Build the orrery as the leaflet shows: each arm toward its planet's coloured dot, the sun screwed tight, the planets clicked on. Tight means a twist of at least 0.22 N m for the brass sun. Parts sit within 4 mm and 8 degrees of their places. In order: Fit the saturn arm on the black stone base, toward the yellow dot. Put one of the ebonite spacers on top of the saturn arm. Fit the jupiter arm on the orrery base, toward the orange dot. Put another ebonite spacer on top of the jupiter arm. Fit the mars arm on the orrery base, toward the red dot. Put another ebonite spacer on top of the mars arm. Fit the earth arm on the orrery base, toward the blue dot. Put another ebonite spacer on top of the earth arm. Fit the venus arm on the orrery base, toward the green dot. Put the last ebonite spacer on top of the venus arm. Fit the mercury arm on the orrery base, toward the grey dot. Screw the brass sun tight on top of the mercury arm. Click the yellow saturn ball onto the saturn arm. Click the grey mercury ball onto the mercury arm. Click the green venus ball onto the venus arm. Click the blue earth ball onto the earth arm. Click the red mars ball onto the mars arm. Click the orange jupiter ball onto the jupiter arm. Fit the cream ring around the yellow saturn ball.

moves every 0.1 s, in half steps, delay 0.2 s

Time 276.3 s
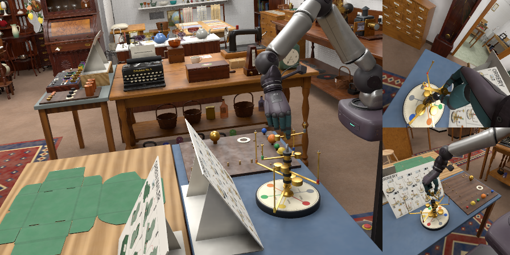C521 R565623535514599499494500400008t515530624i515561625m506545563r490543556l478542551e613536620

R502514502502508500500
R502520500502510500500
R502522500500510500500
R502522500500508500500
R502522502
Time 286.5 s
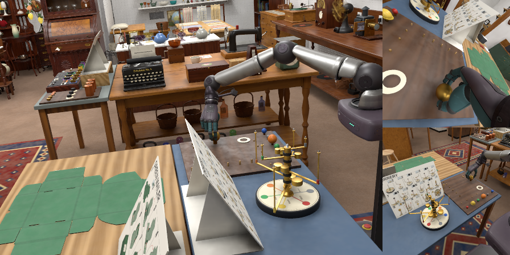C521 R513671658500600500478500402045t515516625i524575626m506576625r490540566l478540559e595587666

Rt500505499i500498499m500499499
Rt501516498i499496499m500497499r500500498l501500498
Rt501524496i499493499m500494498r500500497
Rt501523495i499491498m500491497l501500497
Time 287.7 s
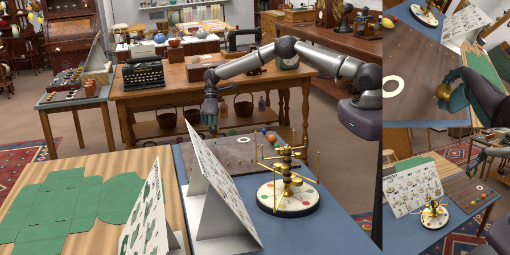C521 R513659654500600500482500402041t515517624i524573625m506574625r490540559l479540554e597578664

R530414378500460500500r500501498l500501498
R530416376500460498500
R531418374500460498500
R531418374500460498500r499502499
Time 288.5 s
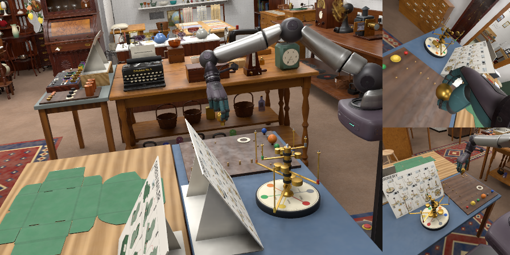C521 R522632617500600500523500403041t515518624i524573625m506574625r490543556l478542551e598560648

R553446368500456500500
R559452368500456500500
R563460367500456500500
R567468369500456500500
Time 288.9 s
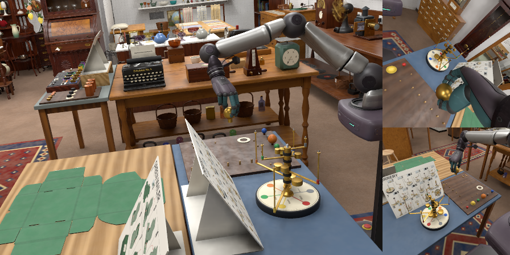C521 R529623597500600500545500411041t515518624i524573625m506574625r490543556l478542551e597555640

R571476371500456500500
R575482371500456498500
R579488372500456498500
R583494372500456498500
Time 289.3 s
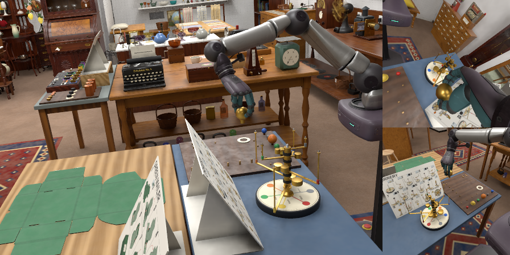C521 R539618576500600500565500424041t515518624i524573625m506574625r490543556l478542551e597552631

R584498374498456500500
R586500374498458500500
R584500376498458500500
R580500382498460500500
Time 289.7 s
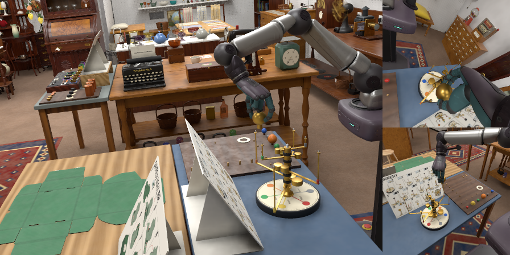C521 R552617556500600500581500442041t515518624i524573625m506574625r490543556l478542551e596551621

R566508405500466500500
R547514433500476500500
R528514464
R515508485498494500500
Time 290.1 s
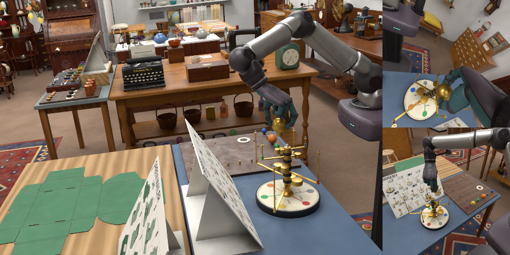C521 R563617538500600500592500460041t515518624i524573625m506574625r490543556l478542551e594553610

hold
hold
hold
hold
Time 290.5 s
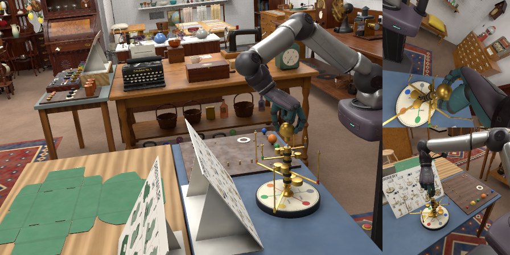C521 R566618535500600499593499464041t515518624i524573625m506574625r490543556l478542551e594554609

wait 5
R502500506
hold
hold
R502500504
hold
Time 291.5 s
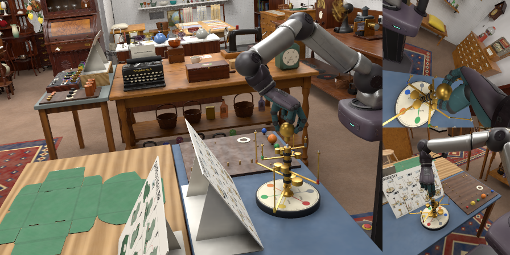C521 R566619535500600499593499464041t515518624i524573625m506574625r490543556l478542551e594553609

hold
R502508504500500498500
R502516504500500494500
R502520504
R500520504
R502518502
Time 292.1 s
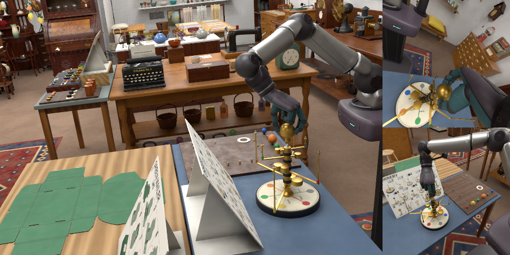C521 R566620536503600499593497464041t515518624i524573625m506574625r490543556l478542551e593555609

R502518502
R502516502
R502516502
hold
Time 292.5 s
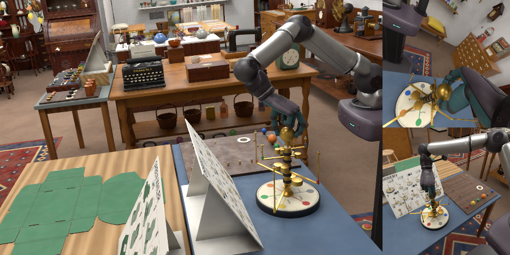C521 R566623536503600499593497464041t515517624i524573625m506574625r490543556l478542551e592556609

hold
hold
R502504502500542500500
R502504502500584500500
R502504504500618500500
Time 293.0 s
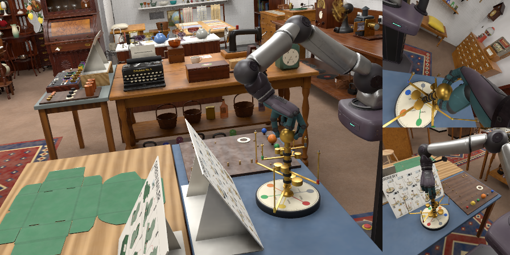C521 R566624536503600499593497463041t515518624i524573625m506574625r490543556l478542551e592555610

R502504502500634500500
R502504502500640500500e609404543
R502504502500642500500
R500504504500642500500
